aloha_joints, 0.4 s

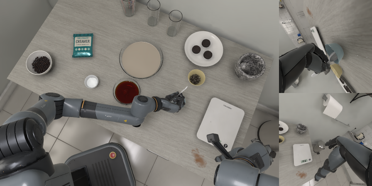R joints 92 45 -67 84 -113 80 -121, 619 3 406, 0 0 -100, 100 0 0, 96, tips 17 -13 122, 29 106 123, 6 107 125, -18 107 121. L joints -3 32 -28 97 -18 -26 -35, 593 272 77, 75 52 -41, -46 85 25, 0, tips 17 -40 123, 24 -55 124, 6 -53 123, -14 -43 57. Torso joints 716. Camera 364 108 1053, 6 23 -97, 95 -32 -1
[-0.050, 0.550, -0.489, 1.685, -0.321, -0.451, -0.611, 0.00, 0.017, -0.040, 0.123, 0.024, -0.055, 0.124, 0.006, -0.053, 0.123, -0.014, -0.043, 0.057, 1.600, 0.788, -1.163, 1.468, -1.973, 1.398, -2.110, 1.00, 0.017, -0.013, 0.122, 0.029, 0.106, 0.123, 0.006, 0.107, 0.125, -0.018, 0.107, 0.121, 0.716]

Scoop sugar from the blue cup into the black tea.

[0.007, 0.614, -0.561, 1.718, -0.266, -0.607, -0.661, 0.00, 0.019, -0.051, 0.119, 0.024, -0.049, 0.122, 0.006, -0.049, 0.120, -0.013, -0.042, 0.057, 1.599, 0.788, -1.163, 1.467, -1.973, 1.398, -2.110, 1.00, 0.017, -0.013, 0.122, 0.029, 0.106, 0.124, 0.006, 0.107, 0.125, -0.018, 0.107, 0.121, 0.716]
